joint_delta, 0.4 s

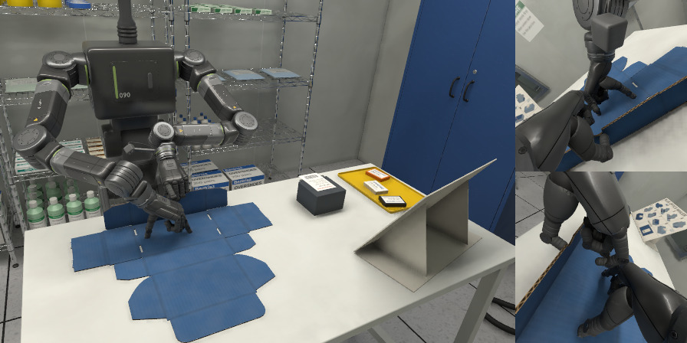R joints 61 20 -65 66 86 -62 -48, 536 -32 13, 1 1 -100, 17 99 1, 72, tips 23 -14 122, 20 104 125, 6 44 74, -10 40 66, -21 39 60. L joints 57 20 -81 110 9 -90 81, 462 -6 56, 23 -1 -97, -97 3 -23, 28, tips 16 -18 106, 16 -78 108, 6 -44 74, -10 -40 66, -21 -39 60. Torso joints 348. Base. Camera 1401 -261 658, -77 45 -45, 47 88 6

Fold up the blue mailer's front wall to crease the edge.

R488498498488500508486485t494505501i498501500m500500500r500500500l500500500 L517625530497579610449500t500501499i499500500m500501501r500500500l499501499 B500500500
